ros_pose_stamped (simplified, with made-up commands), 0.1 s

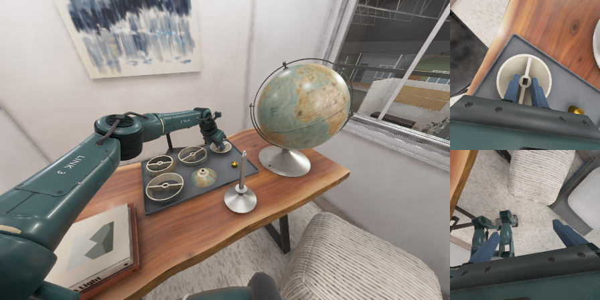R 278 -371 1011, 0 0 -100, 0 -100 0, 110. L 714 170 790, 39 -24 -89, -51 -86 1, 23. Base. Head 12 35. Camera 115 18 1201, 80 17 -57, 21 -98 0
right_pose: {position: {x: 0.2778, y: -0.3707, z: 1.0109}, orientation: {x: 1.000, y: 0.000, z: 0.000, w: 0.000}}
right_gripper: {position: 0.1100}
left_pose: {position: {x: 0.7138, y: 0.1697, z: 0.7905}, orientation: {x: 0.938, y: -0.257, z: 0.224, w: 0.068}}
left_gripper: {position: 0.0226}
base: {forward: 0.0000, left: 0.0000, turn_left: 0.000}
head: {pan: 0.210, tilt: 0.612}

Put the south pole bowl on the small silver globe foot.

left_pose: {position: {x: 0.7140, y: 0.1687, z: 0.8005}, orientation: {x: 0.938, y: -0.257, z: 0.224, w: 0.068}}
left_gripper: {position: 0.0000}
base: {forward: -0.0001, left: -0.0002, turn_left: 0.000}
